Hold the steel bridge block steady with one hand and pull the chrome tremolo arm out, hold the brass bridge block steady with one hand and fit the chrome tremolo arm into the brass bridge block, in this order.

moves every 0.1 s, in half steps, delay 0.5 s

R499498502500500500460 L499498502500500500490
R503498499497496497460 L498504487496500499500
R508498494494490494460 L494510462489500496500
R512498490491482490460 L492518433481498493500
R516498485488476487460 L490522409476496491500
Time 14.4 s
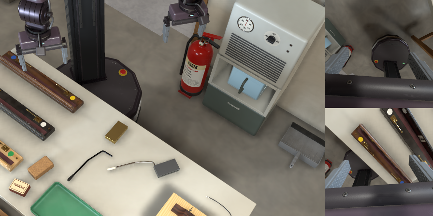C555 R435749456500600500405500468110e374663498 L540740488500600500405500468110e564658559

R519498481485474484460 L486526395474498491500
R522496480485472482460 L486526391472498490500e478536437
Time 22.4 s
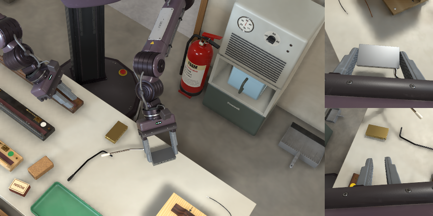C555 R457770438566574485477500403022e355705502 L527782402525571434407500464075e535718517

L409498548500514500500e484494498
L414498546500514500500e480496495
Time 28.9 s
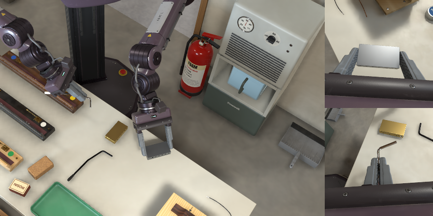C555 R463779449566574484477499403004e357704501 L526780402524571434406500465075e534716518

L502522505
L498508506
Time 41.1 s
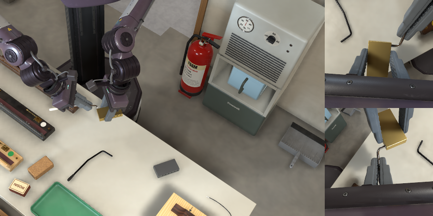C555 R469779441568573502501501400004e369702493 L482777434475596492467500594040e517702518

hold
R501498509502498501529
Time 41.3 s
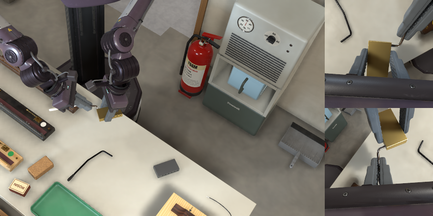C555 R469779441568573503503501400004e369702492 L482777434476597492467500594040e516702518

hold
hold
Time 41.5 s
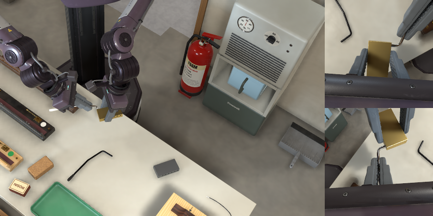C555 R469779441568573502503501400004e369702492 L482778434476597492468500595040e516702518

hold
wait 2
R501498503
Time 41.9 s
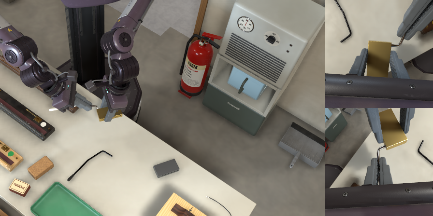C555 R469779441568573503502501400004e369702492 L482777434476597492468500595040e516702518

hold
hold
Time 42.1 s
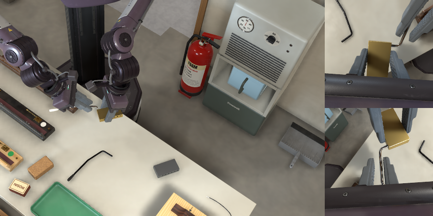C555 R469779441568573503503502400023e369701492 L482777433476597491467500594040e516702518

R491484501
R479468499498502499500
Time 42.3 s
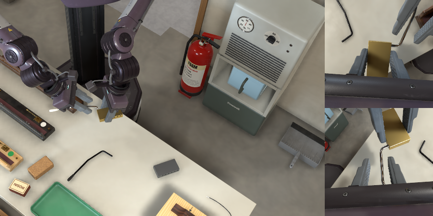C555 R469779441568573504503502400033e369701492 L482777433476597491467500594040e516702518

R467454499
R460446500 L502496505498498499500
R457444502 L506496502498492499500
R461450503 L508496501499484502500
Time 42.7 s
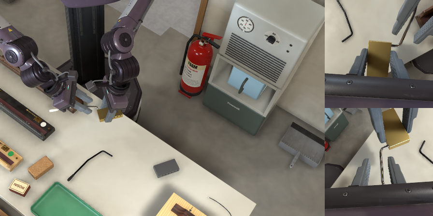C555 R469779441568573504503502400033e369701492 L482777433476597491467500594040e516702518

R470462502 L511498498501474503500
R480476501 L514498497502468501500
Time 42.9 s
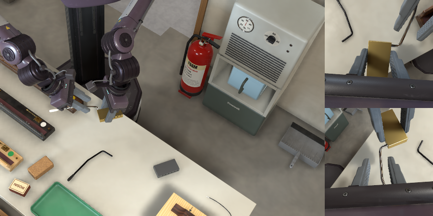C555 R467776441568573503503501400033e367701494 L482778433476597491467500594040e516702518

R491488501 L515498495500466500500
R499494502 L517498495500464500500
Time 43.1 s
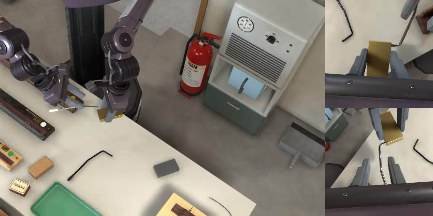C555 R462770440568573502502501400033e364699497 L482778433477597491467501594040e517702518

L517498495499464502500
L515500495499466502500
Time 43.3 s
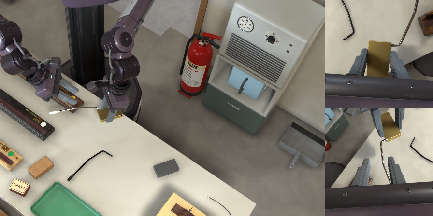C555 R458765440568573502502501400033e361698500 L483777433477597489461501592040e518702518

L514514497500466500500
L514530497500470500500
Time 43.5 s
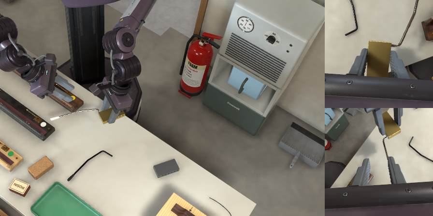C555 R455762440568573502502501400033e359697502 L484778432478597487450500587040e518703518

L511550500500478500500e501530492
L508566501500486500500e503538491
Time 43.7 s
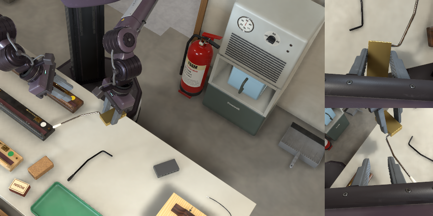C555 R455762440568573503502501400033e359697502 L486778431480597484439500579040e519704518

L503568503499492502500e500540489
R501498504 L503558503499494502500
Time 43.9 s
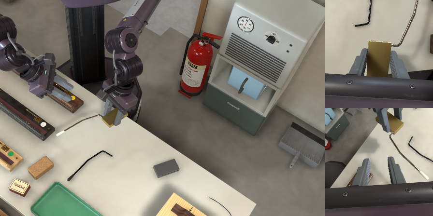C555 R455762440568573503502501400033e359697502 L487778429482597481429500570040e521705518

L502540505
L501524504
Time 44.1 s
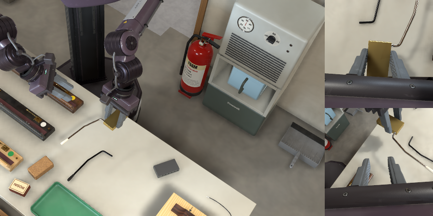C555 R455761440568573503503501400033e359697502 L489782428484597479421500561040e521707517

L500510506
hold
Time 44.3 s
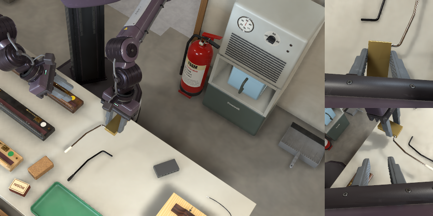C555 R455762440568573503502501400033e359697502 L489789428485597479417500556040e522711516

hold
hold
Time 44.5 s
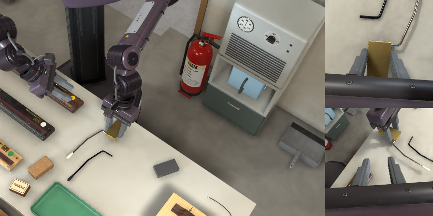C555 R455762440568573503503501400033e359697502 L490797428485597478416499554040e523714515

L501500504500500500526
hold
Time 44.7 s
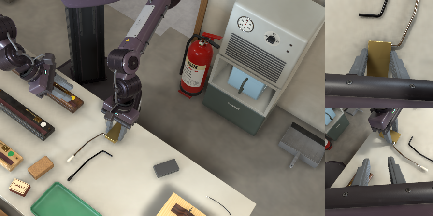C555 R455762440568573503503501400033e359697502 L490800428485596478416499554040e523716515

hold
hold
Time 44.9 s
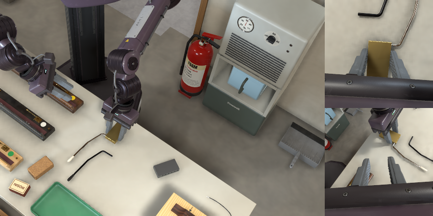C555 R455762440568573503503501400033e359697502 L490800428485596478416500554040e523716515

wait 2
L503498503
hold
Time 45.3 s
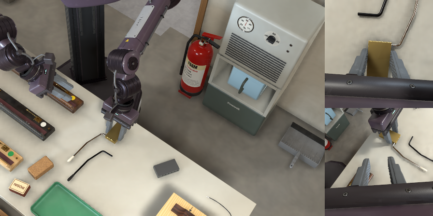C555 R455762440568573503503501400033e359697502 L489800428485596478416500554040e523716515

hold
hold
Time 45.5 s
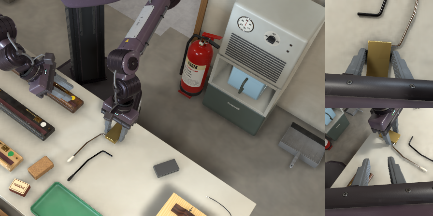C555 R455762440568573503503501400033e359697502 L489800428485596478416500554055e523716515

L505482510
L510462519
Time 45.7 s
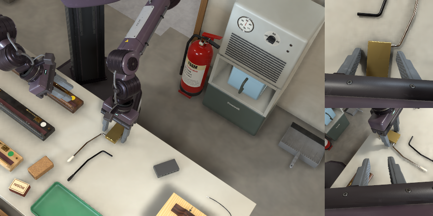C555 R455762440568573503503501400033e359697502 L489800428485596478416500554066e523716515

L517442525
L519430530
L519428530
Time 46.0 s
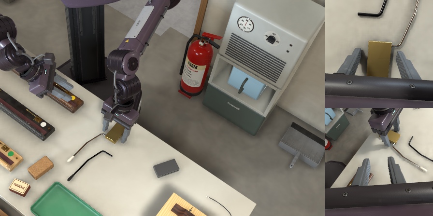C555 R455762440568573503503501400033e359697502 L490800428485596478416500554066e523716515

L516434527e515458518
L512450521
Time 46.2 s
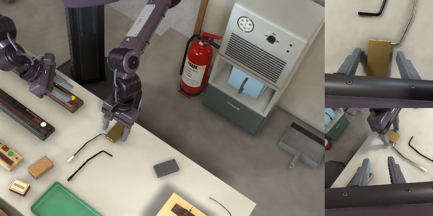C555 R455762440568573503503501400033e359697502 L490798429486596478416500554066e524715515

L509466516
L505482510
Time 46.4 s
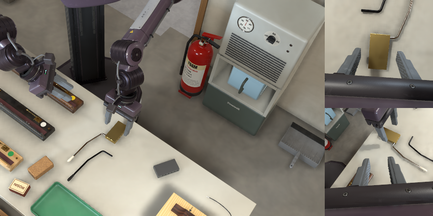C555 R455762440568573503503501400033e359697502 L492791431486596478416500554066e528711517

hold
hold
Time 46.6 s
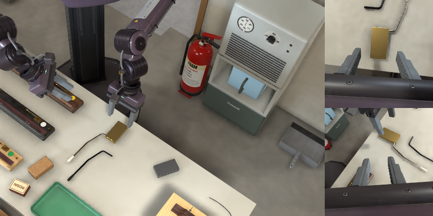C555 R455761440568573503503501400033e359697502 L494783434485596478416500554066e532706519

hold
hold
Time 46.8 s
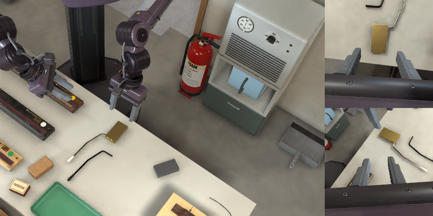C555 R455761440568573503503501400033e359697502 L495778436486596478416500554066e534702522

hold
hold
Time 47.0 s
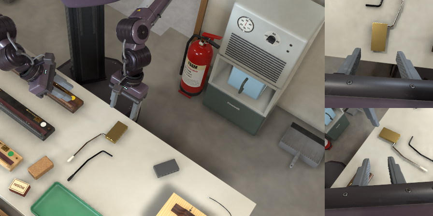C555 R455762440568573503503501400033e359697502 L495777437485596478416500554066e534701522

hold
hold
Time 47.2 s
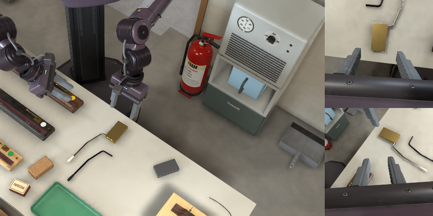C555 R455762440568573503502501400033e359697502 L495777437485596478416500554066e534701522

hold
hold
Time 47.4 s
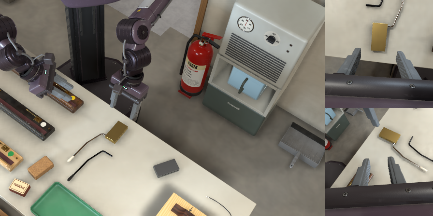C555 R455762440568573503503501400033e359697502 L495777437485596478416500554066e534701522

hold
hold
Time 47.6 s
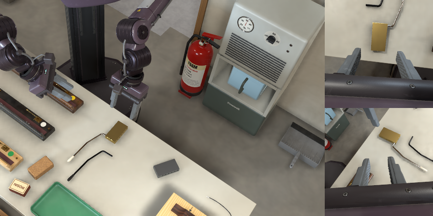C555 R455762440568573503503501400033e359697502 L495777437485596478416500554066e534701522

hold
hold
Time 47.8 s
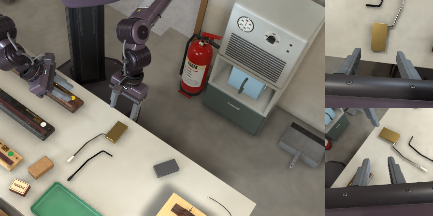C555 R455762440568573503503501400033e359697502 L495777437485596478416500554066e534701522

done
